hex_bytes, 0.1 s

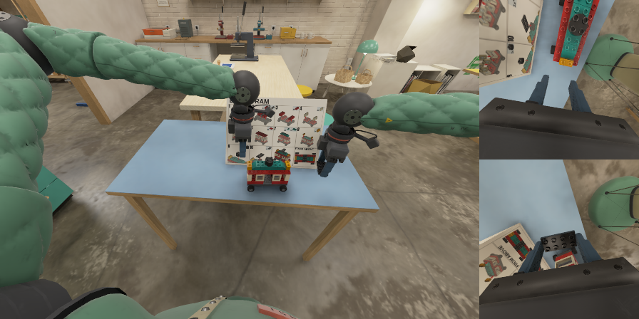R 290 400 387, 0 100 0, -25 0 -97, 63. L 9 364 434, 0 100 0, 1 0 -100, 40. Base. Head 6 43. Camera 540, 0 69 73, 100 0 0

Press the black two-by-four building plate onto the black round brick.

76D8027938027FF7BA86070E7E4831800800800A2B800800800800800
